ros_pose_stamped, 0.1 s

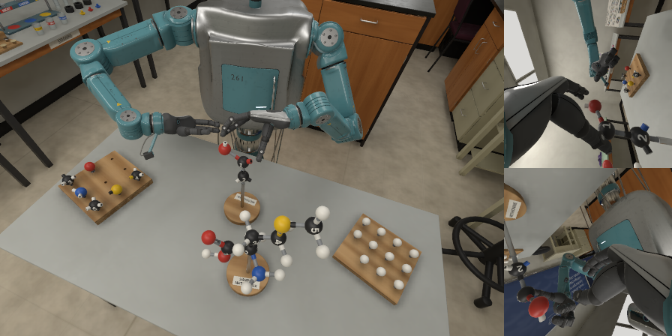R 388 -86 260, 22 96 19, -85 29 -45, 43, tips 15 18 125, 23 75 126, 7 76 126. L 457 15 280, 60 -50 -62, 25 86 -45, 96, tips 15 12 123, 24 -105 124, 6 -106 125. Base. Camera 951 66 779, -64 -3 -77, -10 99 5
right_pose: {position: {x: 0.3880, y: -0.0857, z: 0.2602}, orientation: {x: -0.502, y: 0.394, z: 0.324, w: 0.699}}
right_gripper: {position: 0.0430}
right_thumb: {thumb_x: 0.0153, thumb_y: 0.0179, thumb_z: 0.1248}
right_index: {index_x: 0.0234, index_y: 0.0754, index_z: 0.1258}
right_middle: {middle_x: 0.0068, middle_y: 0.0763, middle_z: 0.1257}
left_pose: {position: {x: 0.4568, y: 0.0149, z: 0.2796}, orientation: {x: 0.035, y: 0.899, z: -0.266, w: 0.347}}
left_gripper: {position: 0.0960}
left_thumb: {thumb_x: 0.0152, thumb_y: 0.0118, thumb_z: 0.1231}
left_index: {index_x: 0.0237, index_y: -0.1053, index_z: 0.1245}
left_middle: {middle_x: 0.0063, middle_y: -0.1056, middle_z: 0.1250}
base: {forward: 0.0000, left: 0.0000, turn_left: 0.000}

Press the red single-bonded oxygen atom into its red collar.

right_pose: {position: {x: 0.3882, y: -0.0856, z: 0.2602}, orientation: {x: -0.502, y: 0.395, z: 0.324, w: 0.698}}
right_gripper: {position: 0.0431}
right_thumb: {thumb_x: 0.0155, thumb_y: 0.0180, thumb_z: 0.1248}
right_index: {index_x: 0.0233, index_y: 0.0754, index_z: 0.1258}
right_middle: {middle_x: 0.0068, middle_y: 0.0757, middle_z: 0.1256}
left_pose: {position: {x: 0.4627, y: 0.0089, z: 0.2735}, orientation: {x: 0.040, y: 0.900, z: -0.260, w: 0.348}}
left_thumb: {thumb_x: 0.0156, thumb_y: 0.0117, thumb_z: 0.1228}
left_index: {index_x: 0.0236, index_y: -0.1044, index_z: 0.1245}
left_middle: {middle_x: 0.0062, middle_y: -0.1062, middle_z: 0.1247}
base: {forward: 0.0000, left: 0.0001, turn_left: 0.000}
